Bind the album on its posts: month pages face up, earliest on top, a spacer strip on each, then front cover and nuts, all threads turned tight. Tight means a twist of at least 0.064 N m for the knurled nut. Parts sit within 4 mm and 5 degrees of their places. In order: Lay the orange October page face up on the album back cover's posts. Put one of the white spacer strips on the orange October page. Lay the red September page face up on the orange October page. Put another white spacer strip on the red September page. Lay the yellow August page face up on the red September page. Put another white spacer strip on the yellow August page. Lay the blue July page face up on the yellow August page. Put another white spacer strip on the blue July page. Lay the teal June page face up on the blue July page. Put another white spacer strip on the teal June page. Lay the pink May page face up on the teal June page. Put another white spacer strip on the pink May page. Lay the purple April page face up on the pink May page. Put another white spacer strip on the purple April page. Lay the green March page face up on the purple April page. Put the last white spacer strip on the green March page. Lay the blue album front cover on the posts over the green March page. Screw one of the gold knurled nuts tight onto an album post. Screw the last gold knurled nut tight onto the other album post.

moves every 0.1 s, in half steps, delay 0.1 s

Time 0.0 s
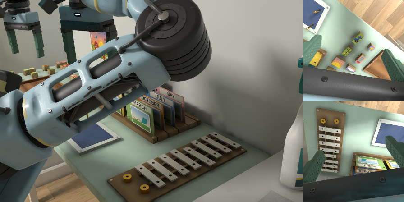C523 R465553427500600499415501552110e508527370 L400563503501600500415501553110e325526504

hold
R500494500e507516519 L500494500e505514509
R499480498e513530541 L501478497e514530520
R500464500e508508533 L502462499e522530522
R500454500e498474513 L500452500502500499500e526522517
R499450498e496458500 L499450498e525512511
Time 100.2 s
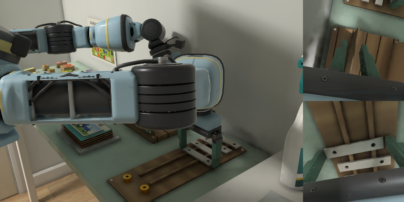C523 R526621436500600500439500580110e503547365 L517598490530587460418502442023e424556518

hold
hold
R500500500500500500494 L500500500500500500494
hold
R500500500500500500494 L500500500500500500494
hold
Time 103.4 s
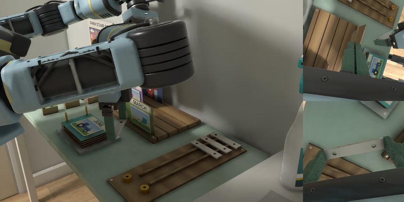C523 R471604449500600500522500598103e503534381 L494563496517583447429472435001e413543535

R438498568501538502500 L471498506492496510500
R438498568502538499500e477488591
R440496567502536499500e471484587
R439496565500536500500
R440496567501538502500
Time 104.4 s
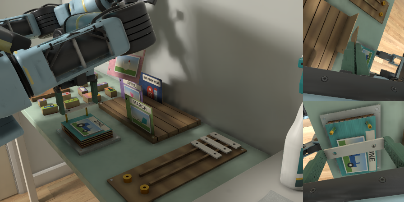C523 R438604486500600499579500562103e487533428 L487563497512580442435463434001e408545540

R491510512
hold
hold
hold
R500502500
R500508500499500503500
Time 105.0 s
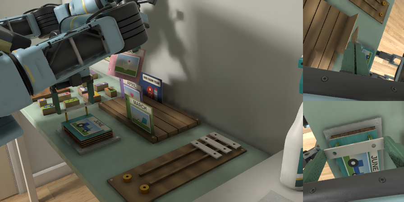C523 R435606490500600500581499559103e483533432 L487563497512580442435463434001e408545540

R500516500
R500520500
R500516500
R500510500
R500506500
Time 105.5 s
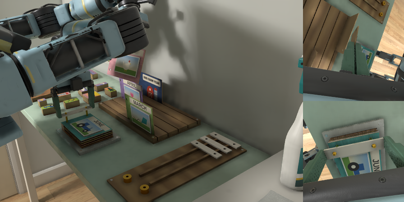C523 R435610490499600500581501559103e484536432 L487563497512580442435463434001e408545540

hold
hold
hold
R500508500
R500518500
R500524500
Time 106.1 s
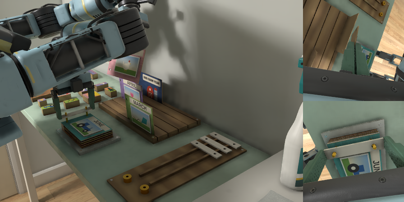C523 R435611490499600500581501559103e484537433 L487563497512580442435463434001e408545540

R500522500
R500512500
hold
R500500500
hold
R500500500500500500510
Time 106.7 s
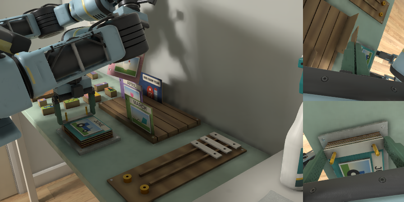C523 R435615490499600500581501559103e484539433 L487563497512580442435463434001e408545540

hold
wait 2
R500498500
R500486500
R502466499501500497500 L497500499
R504440500504498491500 L491504493495502503500
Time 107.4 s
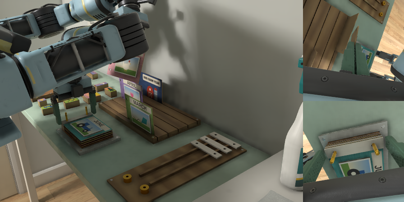C523 R435614490499600500581501559110e484538433 L487563497512580442435463434001e408545540

R507420500506496483500 L483508487488504507500
R510422501510496473500 L472514480478506513500
R510430501511494468500e469424500 L461518474472508519500
R512434500512494465500 L455520471470508520500
R512436500512494465500 L455518468469508519500e486542511
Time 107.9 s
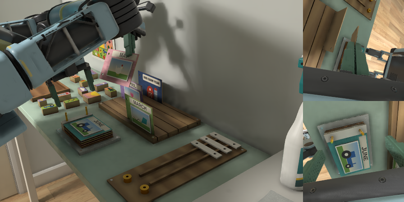C523 R437595490518598507577481561110e479522432 L481566493502572430436447444001e407552541

R512436500512494465500 L456520470470508520500
R512440500511494468500 L457518472470510520500
R507452500508494474500 L457518472467510520500
R505468501506496483500e488486500 L457518472469508519500
R503486501 L467514480477506516500
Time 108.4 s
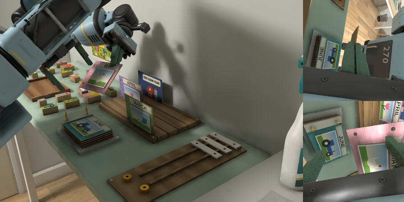C523 R440579490546587519563453562110e470507431 L469571485484547413445423468001e403565543

R503496501501500497500 L478508487486504511500
R502500499 L491502493491502505500
L496500498
hold
hold
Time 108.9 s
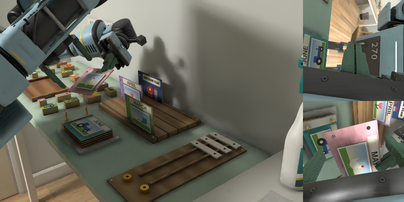C523 R441577490549584520561450561110e470507431 L463573482478534409451415480001e401572543

R504508502
R508516502498498501500
R512524504
R515526505
R512522504
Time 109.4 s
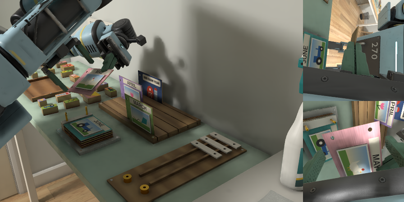C523 R442580490549585520561450562110e471509432 L463573482478534409451415480001e401572543

R508514502
R504506502
hold
hold
hold
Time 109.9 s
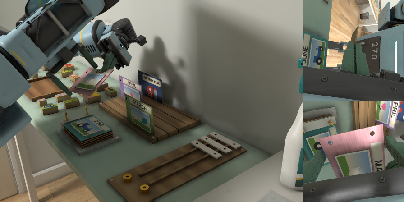C523 R444584491549585520561450562110e472511432 L463573482478534409451415480001e401572543

R500500500500498500494
hold
hold
hold
hold
hold
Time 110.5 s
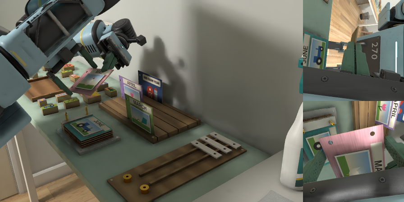C523 R444584491549585521560450563104e472511432 L463573482478534409451415480001e401572543

R502500499500502500494
hold
R500500500500500500494
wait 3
L500500500500500500523
hold
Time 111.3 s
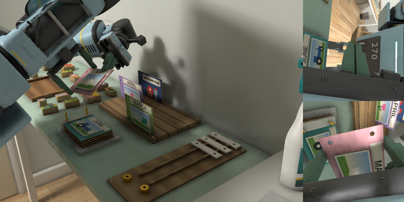C523 R444584491549585521560450563103e472511432 L463573482478534409451415480001e401572543

hold
hold
hold
hold
L502498508
L506492525
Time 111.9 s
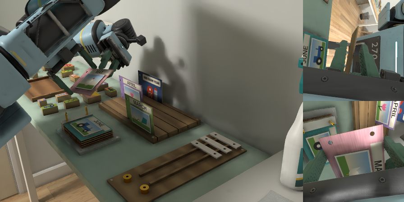C523 R444584491549585521560450563103e472511432 L463573482478534409451415480023e401572543

R499502498499502503500 L512486547505498497500
R498508497497502507500 L517486567514496492500
R494518494495504515500 L516490570522494487500
R492530491491506524500 L513500560528492485500
R488538488489506532500 L511506549532492483500
